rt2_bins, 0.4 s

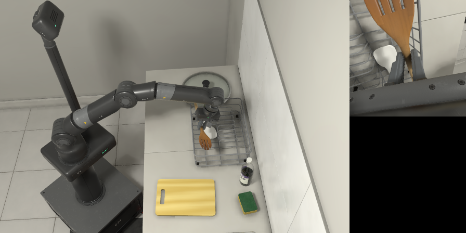R 549 474 164, -20 -21 -96, -59 -75 29, 16. Camera 1271 -373 1630, -46 43 -78, 73 68 -6

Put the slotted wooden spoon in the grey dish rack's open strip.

0 128 129 115 128 128 128 255
